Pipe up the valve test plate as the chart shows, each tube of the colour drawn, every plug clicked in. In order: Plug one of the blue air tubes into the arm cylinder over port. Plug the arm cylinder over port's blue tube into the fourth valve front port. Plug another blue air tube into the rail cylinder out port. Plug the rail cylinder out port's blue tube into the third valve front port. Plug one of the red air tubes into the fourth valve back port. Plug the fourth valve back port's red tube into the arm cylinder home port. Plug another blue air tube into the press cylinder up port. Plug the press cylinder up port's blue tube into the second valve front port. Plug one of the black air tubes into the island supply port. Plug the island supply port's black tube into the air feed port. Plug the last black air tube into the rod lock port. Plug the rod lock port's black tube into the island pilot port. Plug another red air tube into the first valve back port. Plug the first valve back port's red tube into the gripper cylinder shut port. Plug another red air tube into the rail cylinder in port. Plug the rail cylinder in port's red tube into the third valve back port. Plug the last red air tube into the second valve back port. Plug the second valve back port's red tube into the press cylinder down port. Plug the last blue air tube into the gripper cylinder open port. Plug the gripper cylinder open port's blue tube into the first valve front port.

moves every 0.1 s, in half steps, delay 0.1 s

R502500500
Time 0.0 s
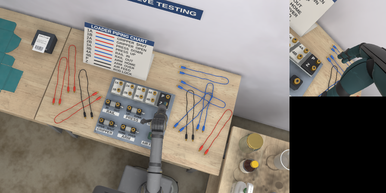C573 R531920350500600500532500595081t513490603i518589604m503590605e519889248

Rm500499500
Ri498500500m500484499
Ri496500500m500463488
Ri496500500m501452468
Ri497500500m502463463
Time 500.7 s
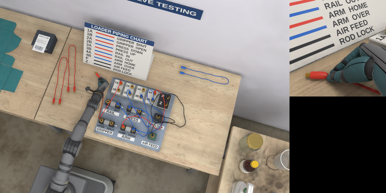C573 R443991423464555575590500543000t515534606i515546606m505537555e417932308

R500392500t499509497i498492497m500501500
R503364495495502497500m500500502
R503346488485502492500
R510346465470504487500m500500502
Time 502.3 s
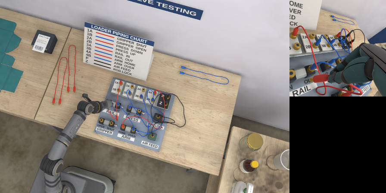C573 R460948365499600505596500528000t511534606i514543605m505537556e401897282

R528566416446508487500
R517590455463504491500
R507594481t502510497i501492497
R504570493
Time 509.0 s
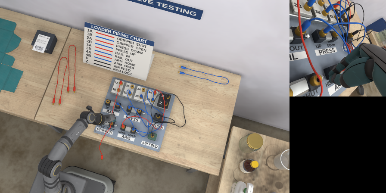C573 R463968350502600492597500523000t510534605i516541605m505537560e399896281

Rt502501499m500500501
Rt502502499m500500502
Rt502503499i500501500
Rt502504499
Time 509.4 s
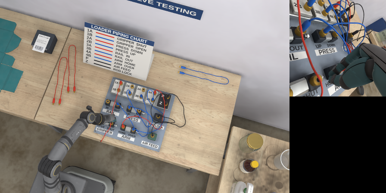C573 R463968350502600492597500523000t510533604i516541605m505536561e399896281

hold
hold
hold
hold
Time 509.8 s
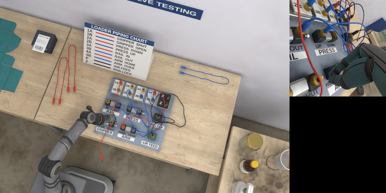C573 R463968350502600492597500523000t510533604i516541605m505536561e399896281

hold
Rt501503499i500502500
hold
hold
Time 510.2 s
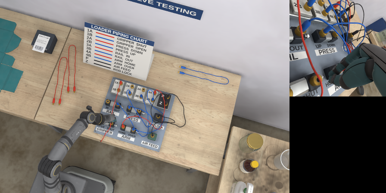C573 R463968350502600492597500523000t510533604i516541605m505536561e399896281

hold
Rm500500499
hold
hold
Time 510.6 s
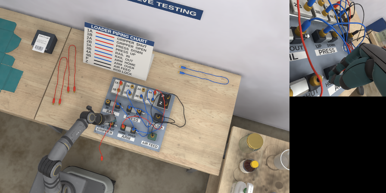C573 R463968350502600492597500523000t510533604i516541605m505536561e399896281

hold
hold
hold
Ri500502500
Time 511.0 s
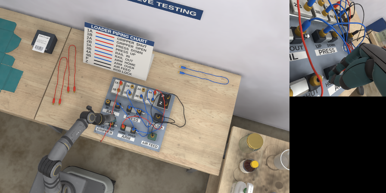C573 R463968350502600492597500523000t510533604i516541605m505536560e399896281

Ri500502500
Ri500502500
Ri500502500
Ri500502500
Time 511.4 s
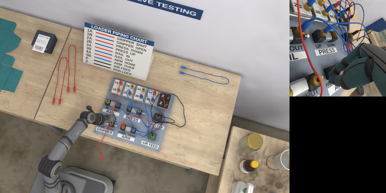C573 R463968350502600492597500523000t510533604i516541605m505536560e399896281

Ri500502500
Ri500502500
Ri500502500
Ri500502500
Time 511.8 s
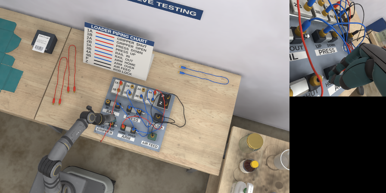C573 R463968350502600492597500523000t510533604i516541605m505536560e399896281

Ri500502500
Ri500502500
Ri500502500
Ri500502500
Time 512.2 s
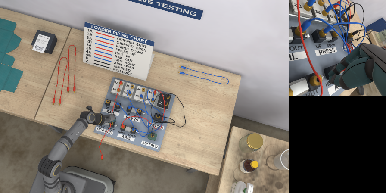C573 R463968350502600492597500523000t510533604i516541605m505536560e399896281

Ri500502500
Ri500502500
Ri500502500
hold
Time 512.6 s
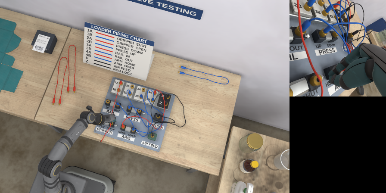C573 R463968350502600492597500523000t510533604i516541605m505536560e399896281

hold
hold
hold
hold
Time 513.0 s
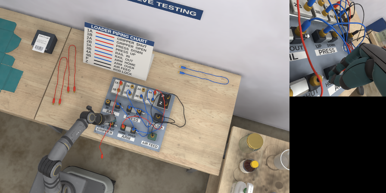C573 R463968350502600492597500523000t510533604i516541605m505536560e399896281

hold
hold
hold
hold
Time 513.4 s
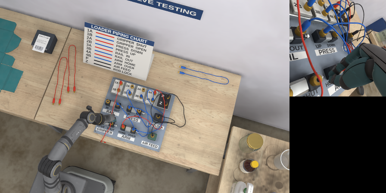C573 R463968350502600492597500523000t510533604i516541605m505536560e399896281

hold
hold
hold
Rt501502499
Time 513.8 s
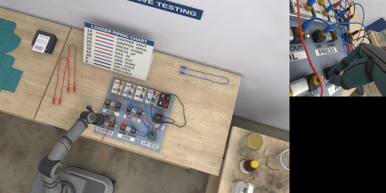C573 R463968350502600492597500523000t510533604i516541605m505536560e399896281

hold
Rt501503499
Ri500502500
Rt501504499i500501500m500500499
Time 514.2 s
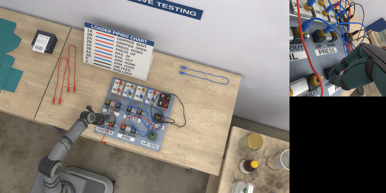C573 R463968350502600492597500523000t510533604i516541605m505536560e399896281

hold
hold
Ri500502500
Ri500502500
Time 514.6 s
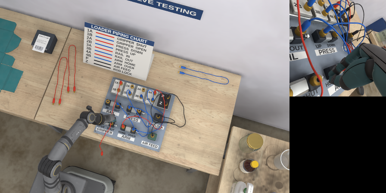C573 R463968350502600492597500523000t510533604i516540605m505536560e399896281

Rt501503499
hold
hold
hold
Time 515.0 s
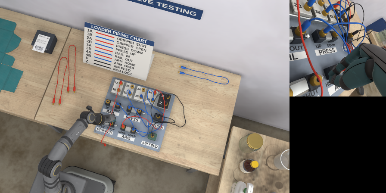C573 R463968350502600492597500523000t510533604i516540605m505536559e399896281

hold
hold
hold
hold
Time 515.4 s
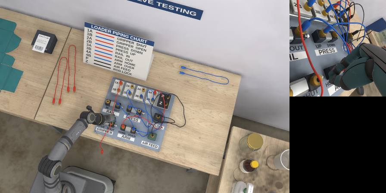C573 R463968350502600492597500523000t510533604i516540605m505536559e399896281

hold
hold
Rm500500499
hold
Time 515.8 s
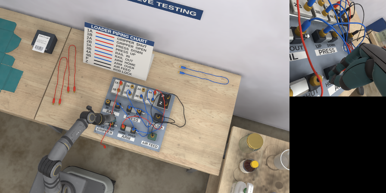C573 R463968350502600492597500523000t510533604i516541605m505536559e399896281

hold
hold
hold
hold
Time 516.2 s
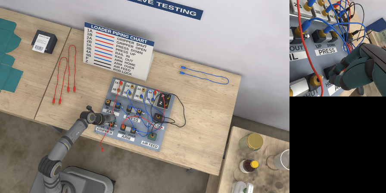C573 R463968350502600492597500523000t510533604i516541605m505536559e399896281

hold
hold
Ri500502500
Ri500501500
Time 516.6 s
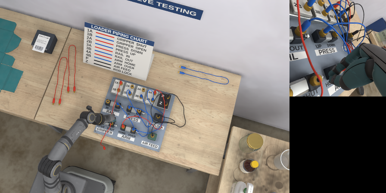C573 R463968350502600492597500523000t510533604i516541605m505536559e399896281

hold
Ri500502500
Ri500502500
hold
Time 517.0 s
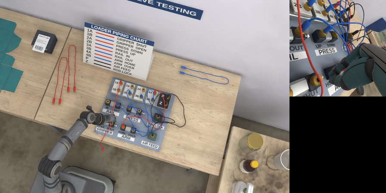C573 R463968350502600492597500523000t510533604i516540605m505536559e399896281

hold
hold
hold
hold
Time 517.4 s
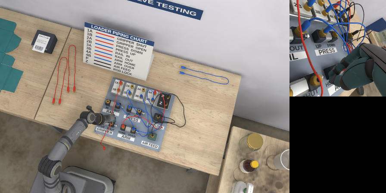C573 R463968350502600492597500523000t510533604i516540605m505536559e399896281

hold
hold
hold
hold
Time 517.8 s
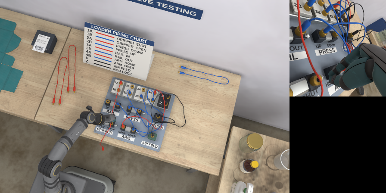C573 R463968350502600492597500523000t510533604i516541605m505536559e399896281

hold
hold
hold
hold
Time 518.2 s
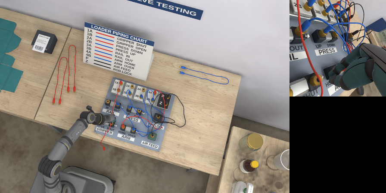C573 R463968350502600492597500523000t510533604i516541605m505536559e399896281

hold
hold
hold
hold
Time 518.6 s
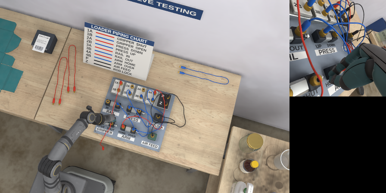C573 R463968350502600492597500523000t510533604i516541605m505536559e399896281

hold
hold
hold
Ri500501500
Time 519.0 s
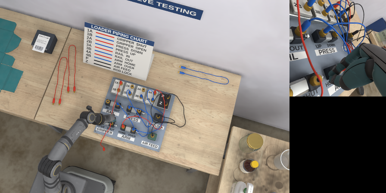C573 R463968350502600492597500523000t510533604i516541605m505536559e399896281

hold
hold
Ri500502500
hold
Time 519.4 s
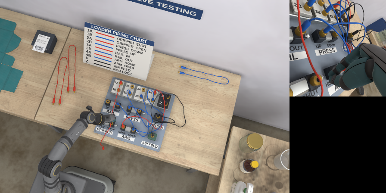C573 R463968350502600492597500523000t510533604i516540605m505536559e399896281

hold
hold
hold
hold
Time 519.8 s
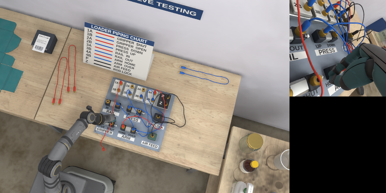C573 R463968350502600492597500523000t510533604i516540605m505536559e399896281

hold
hold
hold
hold
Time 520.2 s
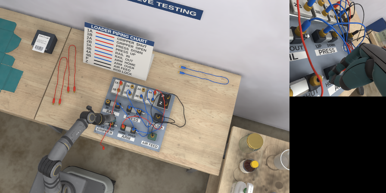C573 R463968350502600492597500523000t510533604i516541605m505536559e399896281

hold
hold
hold
hold
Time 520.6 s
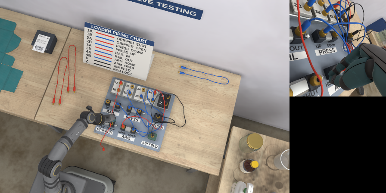C573 R463968350502600492597500523000t510533604i516541605m505536559e399896281

hold
hold
hold
hold
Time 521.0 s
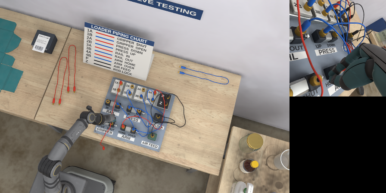C573 R463968350502600492597500523000t510533604i516541605m505536559e399896281

hold
hold
hold
Ri500501500
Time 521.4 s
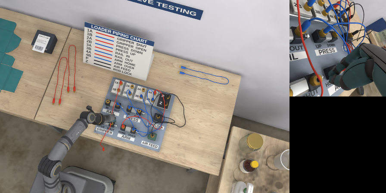C573 R463968350502600492597500523000t510533604i516541605m505536559e399896281

hold
hold
Ri500502500
hold
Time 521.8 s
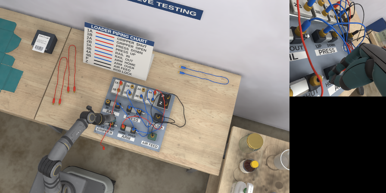C573 R463968350502600492597500523000t510533604i516540605m505536559e399896281

hold
hold
R502474500i501502500
R499448498498502500500t501500500i500504501m500500501
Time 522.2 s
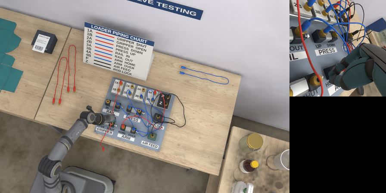C573 R463968350502600492597500523000t510533604i516541605m505536559e399896281

R490428481492518498500t501493500i499511502m500500502
R475430459486536499500t501487500i498518501m500500503
R458456428478556499500t501488500m500500503
R444492406473568502500t501492500
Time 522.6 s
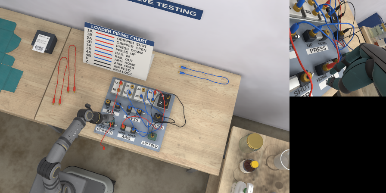C573 R461957346502599487599500512005t511526604i515551607m505536561e399895278

R443538404470576503500t501497500i499504499
R451576414470574505500t501500500
R468608443476558505500i499499500
R485622470485538505500i499499500
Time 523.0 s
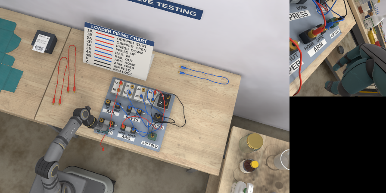C573 R452963332492596474596500473013t512521604i514557606m505536562e396895279

R495610488t501501501
R499588496
R500554498
R502528500500500500500t500501500i499500500
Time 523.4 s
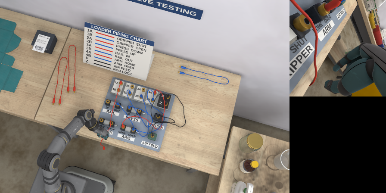C573 R450980329487595470592500461012t512522605i513557606m505536562e396900288

hold
R502502500
hold
hold
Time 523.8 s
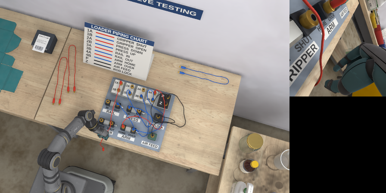C573 R450982329488595470592500462012t512523605i513557606m505536562e397902290

hold
hold
hold
hold
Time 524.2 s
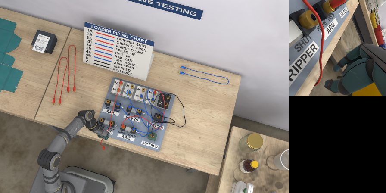C573 R450982329488595470592500462012t512523605i512557606m505536562e397902289

R502504499500510500500
R505506497500522500500
R508512494500534500500
R508514492500542500500
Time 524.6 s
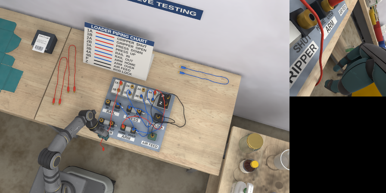C573 R450983329486595471590500456012t512523605i512557606m505536562e397902290

R508518492500546500500
R508520492500548500500
R510524492500546500500
R508526494500542500500
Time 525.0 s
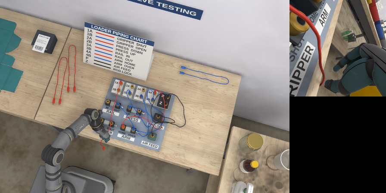C573 R451986328479595476576500435012t512523605i512557606m505536562e399906295

R508526494500532502500
R503524497500520502500i500499500
R503516497500510500500
R500508500500504500500
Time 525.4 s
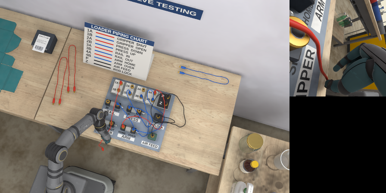C573 R452990327475595479563500423011t512523604i513557606m505536562e402910299

hold
Rt500503500i500495500
Rt501505500i501493500
Ri501493500
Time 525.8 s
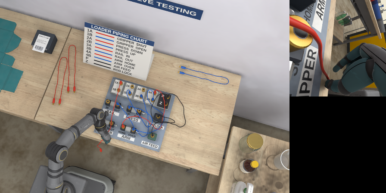C573 R452990327475595480562500422009t512524604i513554606m505536562e403911299

R502500499t501505500i501493500
Rt500505500i500493500
Rt500505500i500493499
Rt500505500i501493499
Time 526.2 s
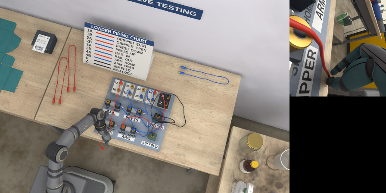C573 R452990327475595480562500422000t512529605i513546606m505536562e403911299

Rt500505500i501494498
Rt501506500
Rt500505499i500498499
Rt501508498i501493498
